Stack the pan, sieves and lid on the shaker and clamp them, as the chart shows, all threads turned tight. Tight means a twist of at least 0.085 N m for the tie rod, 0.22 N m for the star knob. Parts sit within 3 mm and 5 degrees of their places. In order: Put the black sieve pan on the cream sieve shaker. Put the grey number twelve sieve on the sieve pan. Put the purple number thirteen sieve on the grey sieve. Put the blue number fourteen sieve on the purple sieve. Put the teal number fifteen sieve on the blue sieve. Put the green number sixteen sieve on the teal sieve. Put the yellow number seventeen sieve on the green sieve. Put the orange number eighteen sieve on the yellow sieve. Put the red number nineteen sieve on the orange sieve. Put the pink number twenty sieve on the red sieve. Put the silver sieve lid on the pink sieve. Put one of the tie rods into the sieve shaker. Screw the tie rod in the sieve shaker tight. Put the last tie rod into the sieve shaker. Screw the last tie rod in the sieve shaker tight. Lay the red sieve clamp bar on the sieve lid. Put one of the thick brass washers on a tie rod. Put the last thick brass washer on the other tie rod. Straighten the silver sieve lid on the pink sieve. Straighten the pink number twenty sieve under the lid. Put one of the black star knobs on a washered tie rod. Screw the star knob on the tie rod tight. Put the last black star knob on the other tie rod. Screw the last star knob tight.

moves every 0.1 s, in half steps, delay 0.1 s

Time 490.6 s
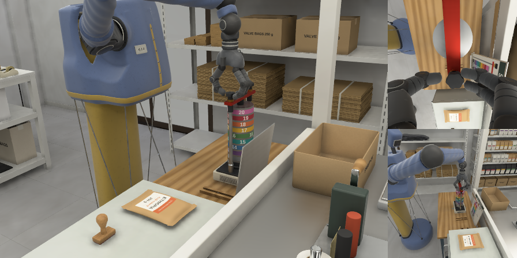C521 R527602612499600499575500434044t500467659i515531659m485536661e427494575

Ri500495501
Ri500490501
hold
Rt500499500i500497500m500501500
R498490502t500494505i500505508m500507508e496490504
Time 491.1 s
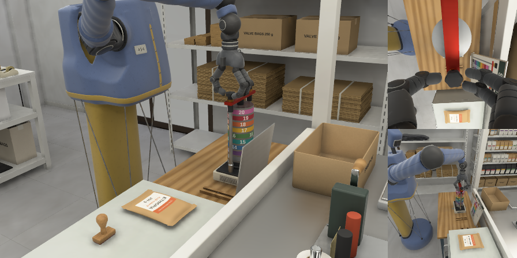C521 R527602612500600500575500434043t500467658i515534660m485532660e427494575

R498474502t500491509e494466516
R496452504498496500500i500506507m500507507e486452520
R488436506500492500500i500503503m500503503e476436528
R468436506500478500500e458438526
R444446506500462500500t500498502e440458510
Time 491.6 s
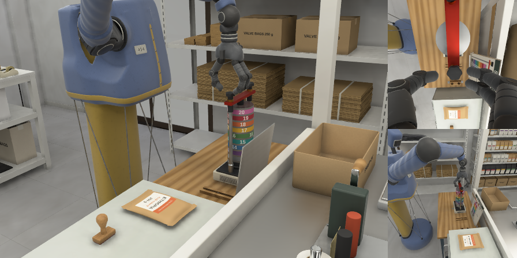C521 R526593612500600500577500436060t500458667i515540668m485540668e424483580

R432456506500454500500t500499500e432478498
R430462506500452500500t500500499e434484496
R444470508500458502500t500501499
R462478508500470502500
R480488506500484502500
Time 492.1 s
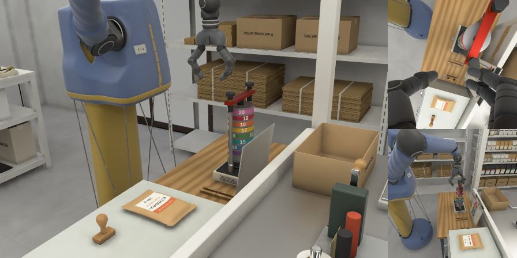C521 R508581613501600500596499474061t500458668i515541669m485541669e405475581

R492492504
hold
hold
hold
hold
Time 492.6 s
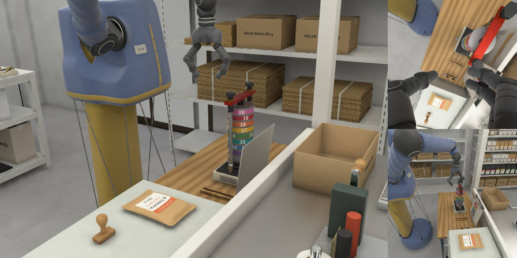C521 R507581613500600500598500478061t500458668i515541669m485541669e404474581

hold
R500498504
hold
hold
hold
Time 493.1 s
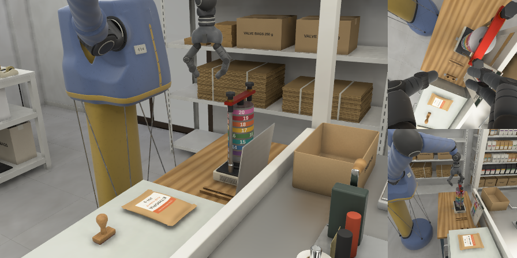C521 R507581613500600500597500478061t500458668i515541669m485541669e404475581

hold
hold
hold
hold
hold
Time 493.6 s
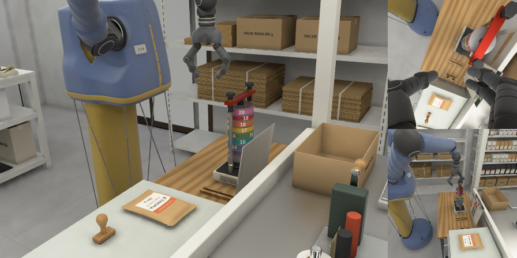C521 R507581613500600500597500478061t500458668i515541669m485541669e404475581

done
